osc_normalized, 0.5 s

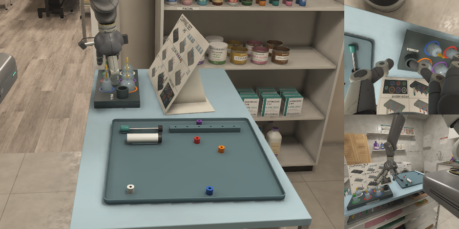R 454 269 131, 6 8 -99, -21 97 6, 38, tips 0 -32 175, 30 121 161, 0 30 178, -30 125 157. Base. Camera 546 -1118 703, 8 88 -46, 100 -7 3

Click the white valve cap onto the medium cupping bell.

[0.099, -0.726, -0.091, -0.005, 0.028, -0.324, 0.49, 0.000, 0.000, 0.000, 0.000, 0.000, 0.000, 0.000, 0.000, 0.000, 0.000, 0.000, 0.000, 0.000, 0.000, 0.000]
